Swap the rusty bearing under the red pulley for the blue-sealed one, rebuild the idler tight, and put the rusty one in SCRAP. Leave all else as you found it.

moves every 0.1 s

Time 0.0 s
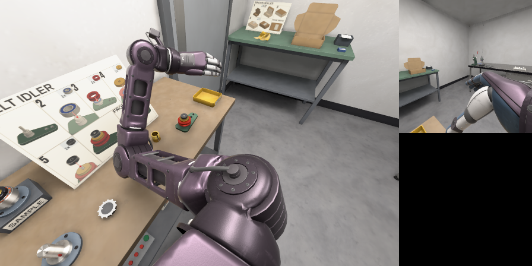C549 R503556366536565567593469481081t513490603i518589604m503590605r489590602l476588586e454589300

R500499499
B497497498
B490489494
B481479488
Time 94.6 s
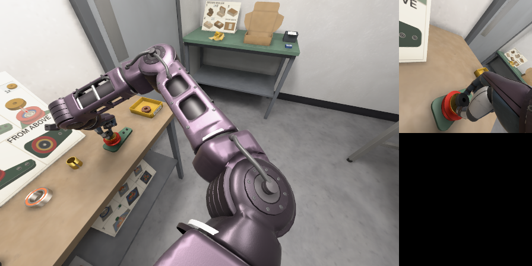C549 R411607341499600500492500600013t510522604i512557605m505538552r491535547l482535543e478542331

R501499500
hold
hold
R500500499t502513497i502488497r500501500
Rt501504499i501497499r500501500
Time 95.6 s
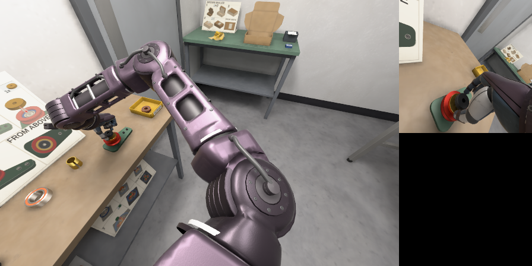C549 R412607341500600500495500600030t511510605i512568606m505537554r491535548l482535543e476540329

Rt501491500m500500505r500499504l500499503
Rm500500505l501499505
Rm500500504r500500502
R500499499500495500500t500501500m500499504l501499503e503497501
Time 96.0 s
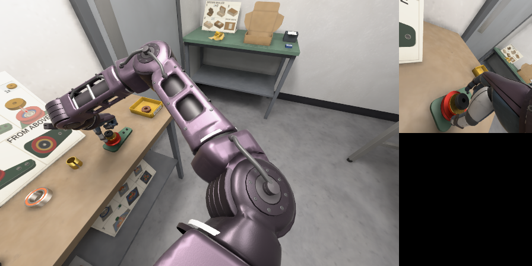C549 R411607341500600500494500600038t512505605i512573605m505537560r491534552l482533548e476540329

R500499499500476500500r500500502e516493507
R501499499500457500500r500500502l500500501
R502499499500446500500l500500501
R503500498502447501500r500500502
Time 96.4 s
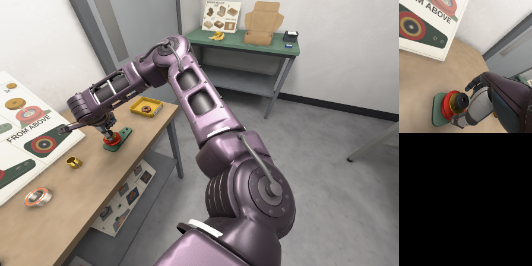C549 R412607341501600500449501586037t512505605i512573605m505536562r491534554l482533550e486539334

R506502494507465506500e535515516
R510503491510486510500e529519513
R515502492507497509500e523515509
R518501495e521507506
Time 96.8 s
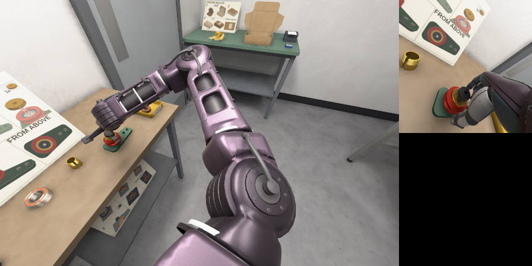C549 R416608339490599509426486566037t512505605i512574605m505536562r492534556l482533550e498544338

R518500496
R516500494i500497500
R513499490i501494501
R508499486i501492501
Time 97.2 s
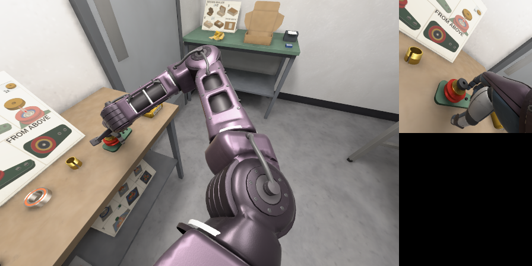C549 R421608336490599509426486566039t512506605i511578605m505536562r492534556l482533550e503545339

R502499483500500500500i502491501
R496500483i503492501
R490500484
R485501489
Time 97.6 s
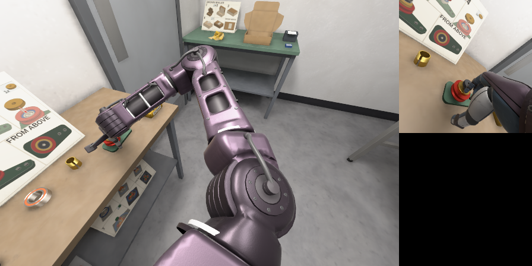C549 R419608331489599510427486566034t512506605i513568606m505536562r492534556l482533550e500545339

R484501497t501500500i502501500
R486500503i501504500
R490500508i500506500
R493500512i499509500e498497499
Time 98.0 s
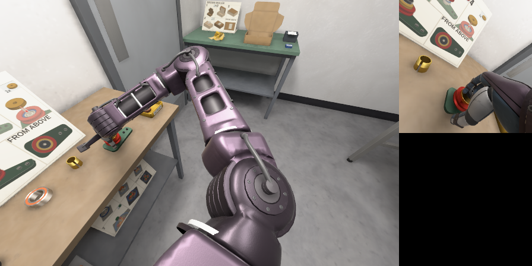C549 R415608333489599509426486566032t513506605i516565606m505536562r492534556l482533550e496545339

R498500515i499510500
R504500516i497511499
R511500515i496509499
R514499508
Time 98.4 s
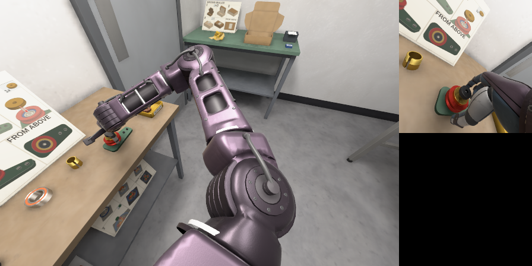C549 R416608338490599509426486566039t513506605i514579605m505536562r492534556l482533550e499545339

R515499501i497498500
R513499495i498497500
R511499490i499495500
R508499487i500494500
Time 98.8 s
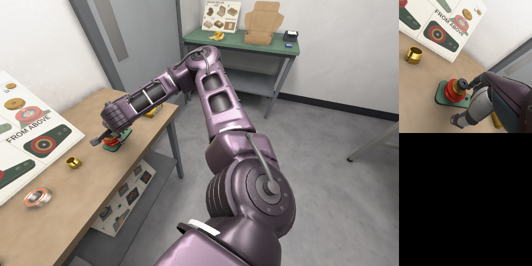C549 R421608336489599509427486566040t513505605i510579604m505536562r492534556l482533550e503545339

R503499484i502492501
R497500483i503492501
R490500484
R484500488i503497501
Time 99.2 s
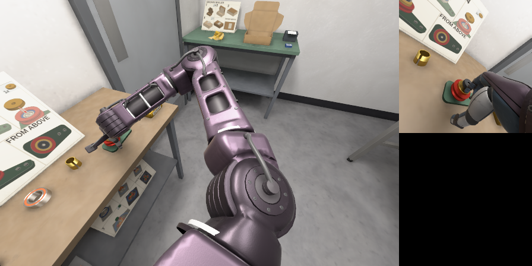C549 R420608331489599509427486567034t513505605i512568605m505536562r492534556l482533550e500545339

R483500496i503502500
R485500503i502505500e489497497
R489500509i501507500e493498498
R492500513i500510500e497499499
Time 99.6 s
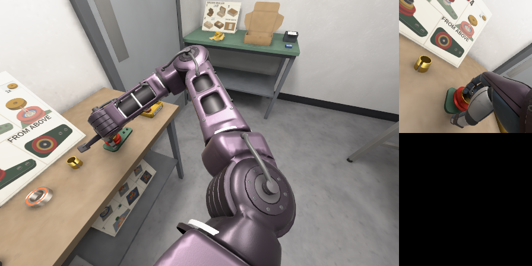C549 R415608333489599509426486566032t513506605i516565605m505536562r492534556l482533550e496545339

R498501516i499512500e504500501
R503501515i499512500
R505500511i498508500
Ri497502500
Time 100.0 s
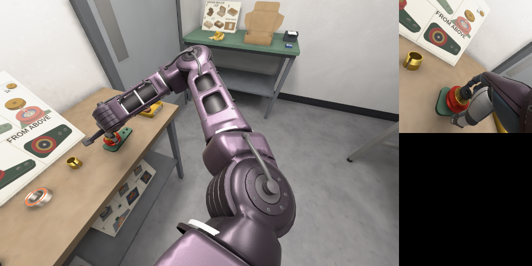C549 R415608337489599509426486566039t513506605i515579605m505536562r492534556l482533550e498545338

Ri497498500
Ri498495500
Ri499494500
Ri500494500
R502499499i500494500
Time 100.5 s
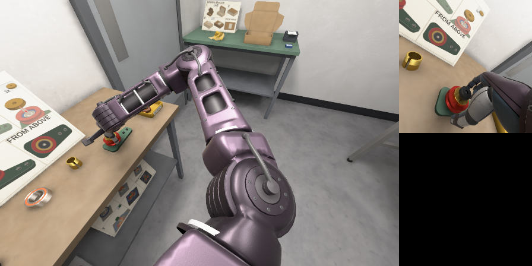C549 R415608337490599509426486566038t513505605i512577605m505536562r492534556l482533550e498545338

R506499501i500494500
R511499502i500493500
R515499500
R516499495i500491501
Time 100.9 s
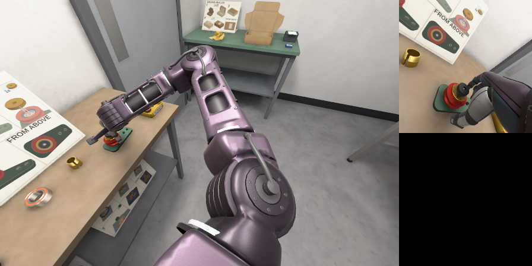C549 R418608338490599509426486566038t513506605i512577605m505536562r492534556l482533550e502545339

R512499489
R508499485i502491501
R502500484i502493500
R496500484
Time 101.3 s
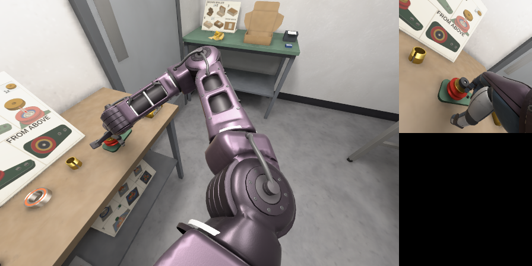C549 R422608334489599509427486567034t513506605i512568605m505536562r492534556l482533550e503546340

R490500487i502500500
R488500491i500505500
R487500497i500507500
R487500503i500508500
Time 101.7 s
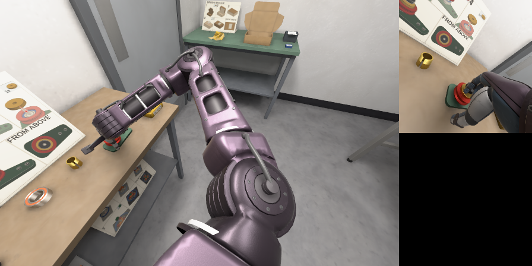C549 R418608331490599509426486566033t513506605i513566605m505536562r492534556l482533550e498545339

R488500509i499509500e493497498
R492500513i499511500
R498500516i498512500
R505500517i497512499
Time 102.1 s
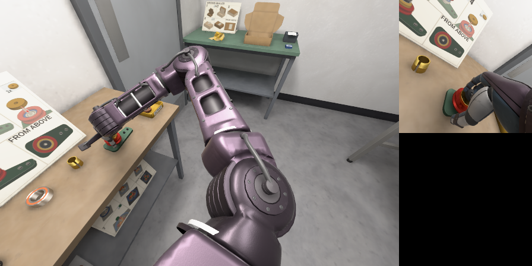C549 R414609335490599509426486565036t513506605i515573606m505536562r492534556l482533550e497545339

R510500514
R513499507i497501499
R514499500i499496500
R514499495i501494501
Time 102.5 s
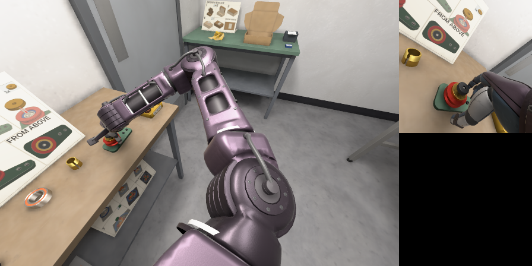C549 R418609338489599509426486566040t513506605i511580605m505536562r492534556l482533550e501546339

R511499491i501493501
R507499487i502492501
R502499484i502491501
R497500482i503492501
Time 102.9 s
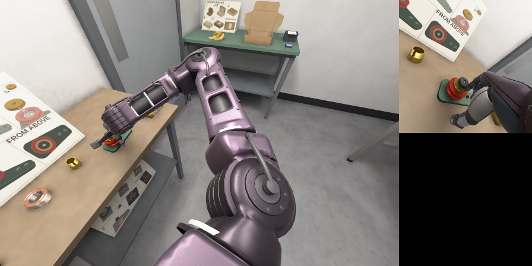C549 R422609335489599510427486567037t513505605i510575605m505536562r492534556l482533550e503546339

R490500484i504494501
R485501488i504498500
R484501497i502501500e486496496
R486500503i501503500
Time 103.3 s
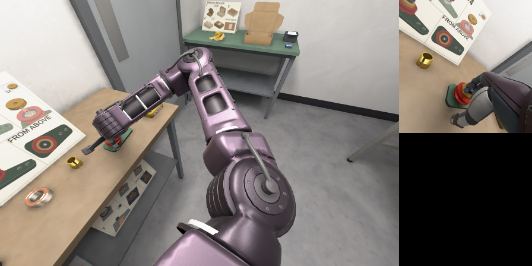C549 R418609331490599509426486566033t513506605i514567605m505536562r492534556l482533550e498546339

R489499508i500505500
R493499512i499508500
R498500515i499510500
R504500516i497511499
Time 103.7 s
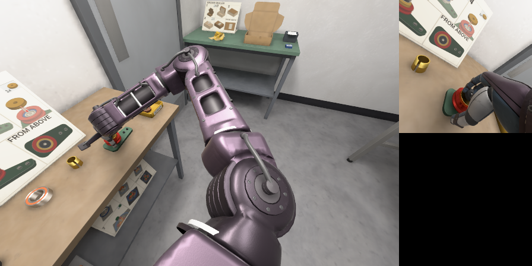C549 R414609334489599509426486565034t513506605i517568606m505536562r492534556l482533550e497545339

R511500515i496509499
R515499509i495503499
R515499501i497499500
R513499494i498497500
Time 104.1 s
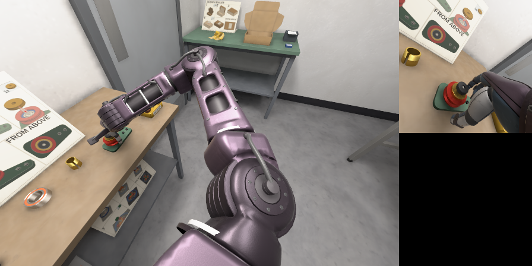C549 R418609338489599509426486566039t513506605i512579605m505536562r492534556l482533550e501546339

R510500490i499496500
R508500487i500494501
R503499484i502492501
R497499483i503491501e491496498
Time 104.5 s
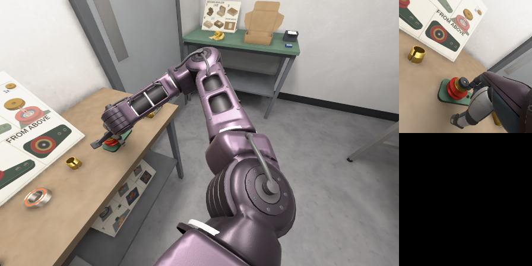C549 R422609335489599510427486567039t513505605i510577605m505536562r492534556l482533550e503546339

R490500484i503492501
R485500488i503496501
R484501496i503501501
R486501503i502504500
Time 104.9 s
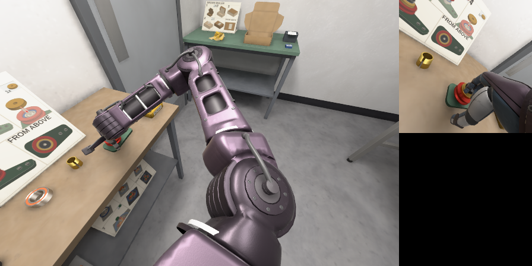C549 R418609331490599509426486566033t513506605i513566606m505536562r492534556l482533550e498545339

R489500508i501506500
R492500513i500509500
R497500516i499511500
R503500515i497512499
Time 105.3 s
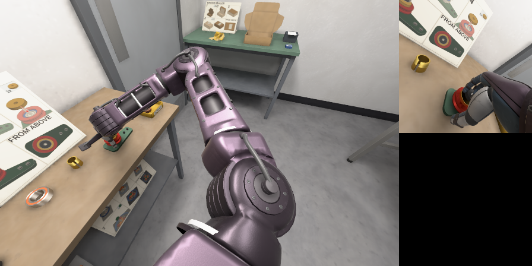C549 R414609334489599509426486566033t513506605i516567606m505536562r492534556l482533550e496546339

R505500512i496509499
Ri496503499
Ri497499500
Ri499496500
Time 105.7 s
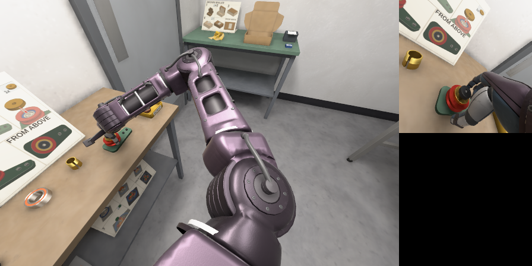C549 R415609337490599509426486566039t513506605i512578605m505536562r492534556l482533550e498546339

Ri500495501
Ri501494501
R502499499
R506499501i501494500
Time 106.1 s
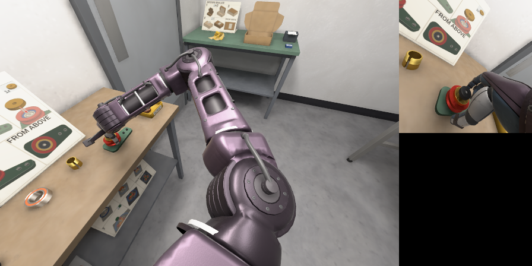C549 R415609337489599509426486566038t513505605i512577605m505536562r492534556l482533550e498546339

R511499502i501494500
R515499500i500493500
R516499495i500492500
R513499489i500490500
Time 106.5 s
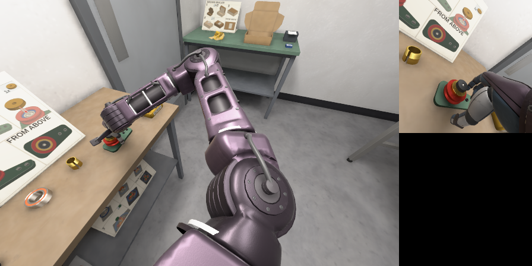C549 R420609337489599509427486566038t513506605i512576605m505536562r492534556l482533550e503546339

R508499485e503496500
R502499483i502491501
R496499482
R491500481
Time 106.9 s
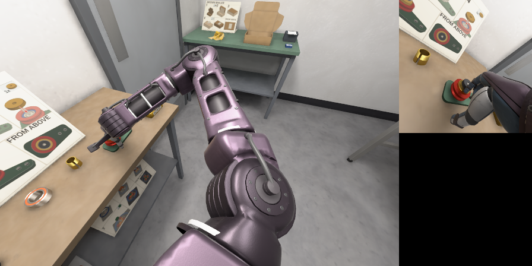C549 R420609332489599509426486566033t513506605i513567606m505536562r492534556l482533550e501545339

R488500482i500504500
R483500491i500506500
R480500502
R482500513i500503500
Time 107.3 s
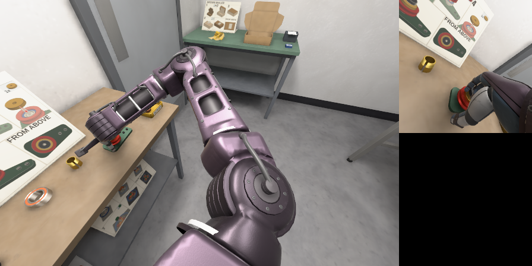C549 R415609329490599509426486566036t513506605i513572606m505536562r492534556l482533550e494545338

R487499519
R496499522
R503499522499500499500e509497502
R502497518495500494500
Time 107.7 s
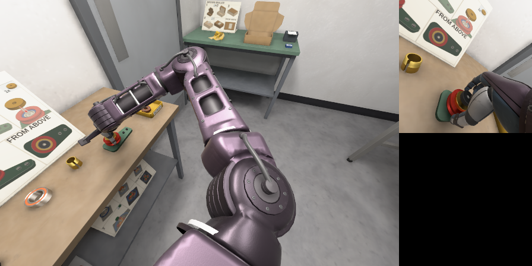C549 R412609338490599509426487566036t513506605i513573606m505536562r492534556l482533550e495545338

R497493511492495490500
R495494503493477491500
R497497500497460495500
R501499499500453499500
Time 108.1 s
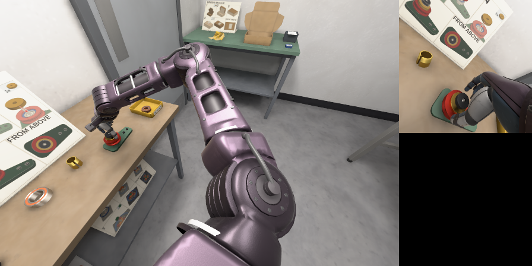C549 R412608340501600500407501537036t513506605i513573606m505536562r492534556l482533550e497543338

R501499499500455501500
R500499499500457501500e506521504
R499499499500456501500
R500500499500454501500
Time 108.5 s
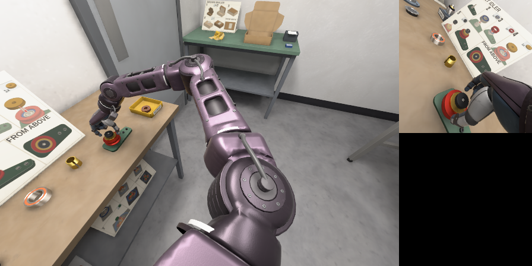C549 R411607341501600500401501486036t513506605i513573606m505536562r492534556l482533550e498550339

R501499499500450500500
R501499498500451500500
R500499497500467501500
R500500497500486501500
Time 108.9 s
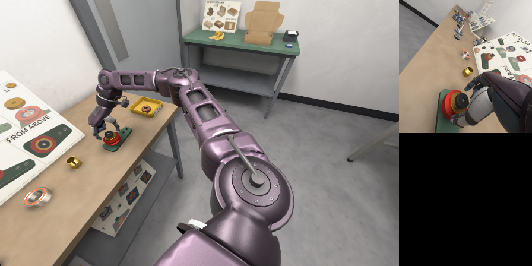C549 R412607340500600500427500432036t513506605i513573606m505536562r492534556l482533550e490557337

hold
hold
hold
Rt500504500i500496500
R500499499
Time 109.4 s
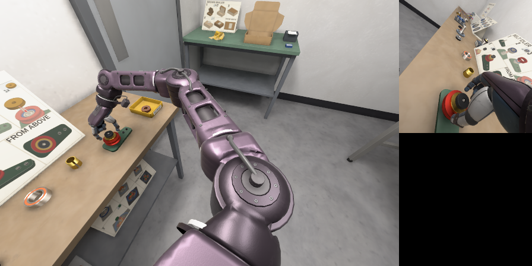C549 R412607340500600500427500431034t513507605i513571606m505536562r492534556l482533550e489558337

Ri500496500
Rt500503500i500496500
Rt500503500i500495500
Rt500504500i500495500
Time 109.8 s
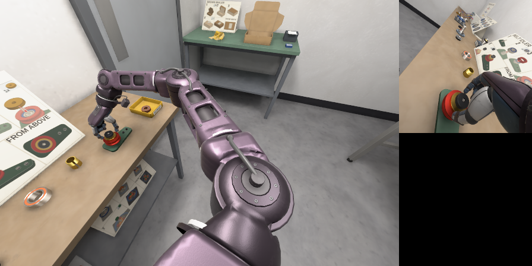C549 R412607340500600500427500431027t513511605i513566606m505536562r492534556l482533550e489557337

Rt499504500i499495500
Rt499504500i499495500
Rt500504500i500494500
Rt500505500i500494500
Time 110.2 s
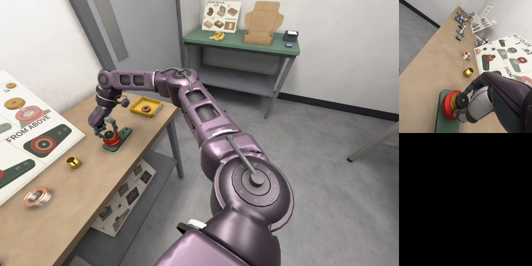C549 R412607340500600500427500431020t513516605i513560606m505536562r492534556l482533550e489557337

Rt500505500i500493500
Rt500505500i500499500
Rt500505499
Rt500501500i500497499
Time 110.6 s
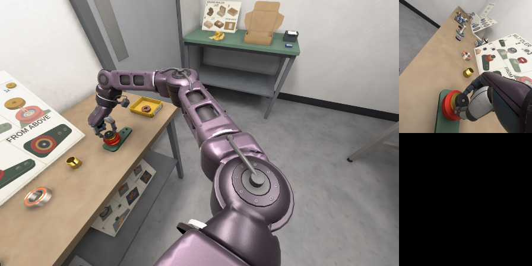C549 R412607340500600500427500431015t513520605i512560606m505536562r492534556l482533550e489557337

Rt500506498i501488497r500500499
Rt501512497i503481495m500500498r500500497l500500498
Rt501516496i503478494m500500497l501500498
Rt502516496i503480494
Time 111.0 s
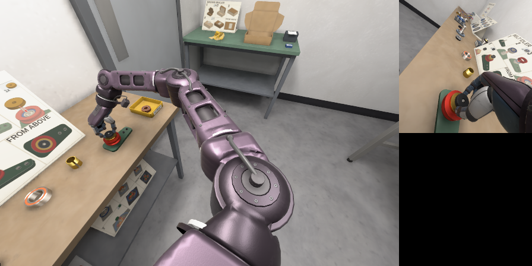C549 R411607340500600500427500431013t512521604i512557606m505536560r492534553l482533548e489558337

R501499500500514500500m500500497r500500498l501500498
R501500500500535499500m500500497r500500498
R501499500501547500500r500500498l500500498e530483509
R502499500500547501500m500500497r500500498l500500498
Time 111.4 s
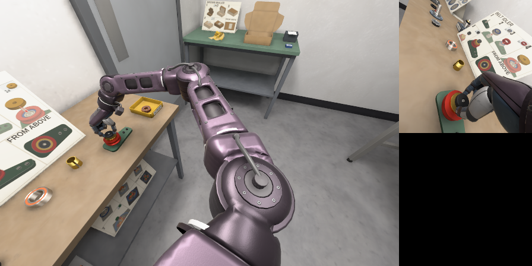C549 R411608340501600500405501470013t511521604i513557606m505536557r492533551l482533546e496555339

R501499500500545501500
R501500500500544501500m500500498r500500498l500501498
R502500500500544500500t505516496m500501498r500501498
R502500500500547500500
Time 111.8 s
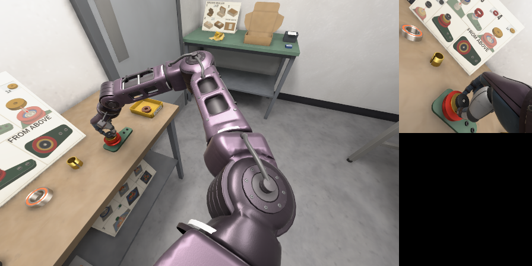C549 R411608340500600499404501527013t508521604i514557606m505537554r492534549l482534544e499548340

R501500500501552500500t509516496l500501499
R501499499501556500500e472493491
R501499498501557500500m500501499r500501499l500501499
R501498498501548500500e465492486
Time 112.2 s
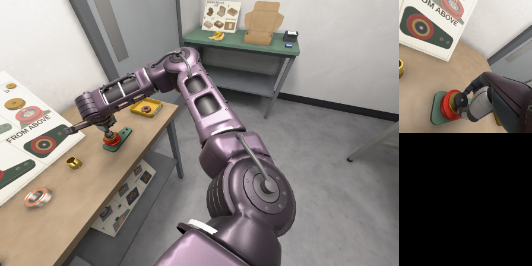C549 R412608341500600499447501585012t508522604i513555606m505538553r492535548l482535543e490545336

R500498497501527501500t511516496
R498498496501511500500
Rt514515496i502484495r499501499
hold
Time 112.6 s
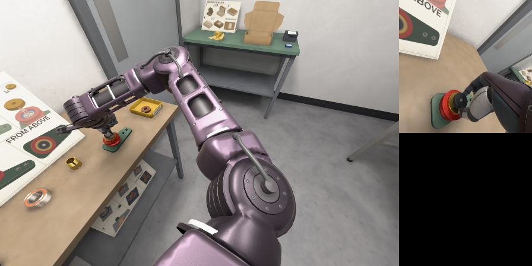C549 R412608341500600500461500592011t507523604i514555606m505538552r492535547l482535543e485544334

Rt512513497i501487496
Rt505505500i500495499r501500500
Rt500499500i500501500
Rt500497500i500503500
Rt501495500i500504500
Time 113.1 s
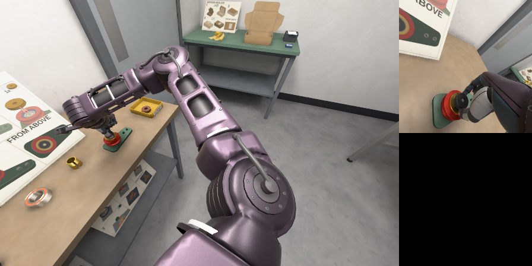C549 R412608340500600500461500592016t505520604i514559606m505538552r492536547l482535543e485544334

R500499498t505484500i500515499m500499504r500498502l500499501
Rt506484500i499517499m500498506r500498505l500498504
Rt505490500i499511499m500498506r499500504l500499503
R501498499i499502500m500500506r499500503
